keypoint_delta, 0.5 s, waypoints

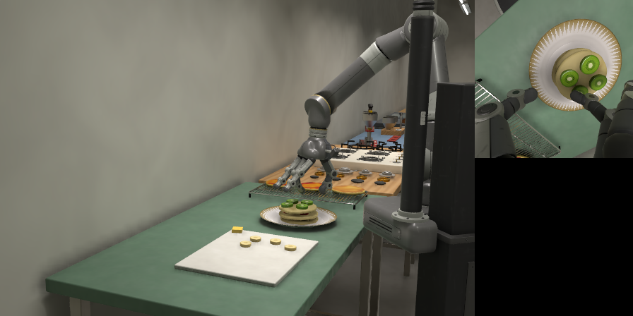R 251 416 1791, -7 100 -4, -88 -8 -47, 59, tips 0 -42 167, 30 125 157, 0 41 169, -30 122 160. Base. Camera 510, 0 17 99, 100 -1 0

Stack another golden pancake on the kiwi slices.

R614504687467507493497483447t500499499i500500499m500500500r500503497 B500500500
